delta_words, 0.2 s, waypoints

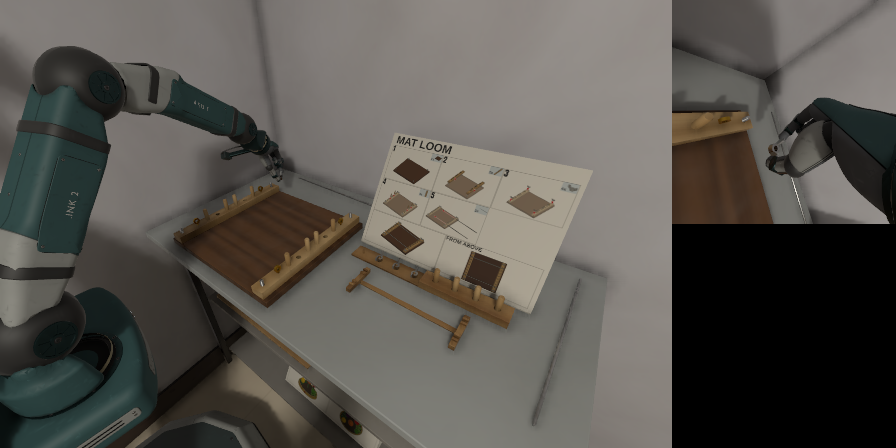R -199 414 896, 26 96 11, 8 -13 99, 19, tips 15 23 124, 15 70 126, 7 44 66. Base. Camera 526, -2 57 82, 100 4 0

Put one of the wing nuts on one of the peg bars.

R left 35 down 9 away 37 tipnear 6 ccw 4 tipleft 2 close 14t500505499i500495499m500500500
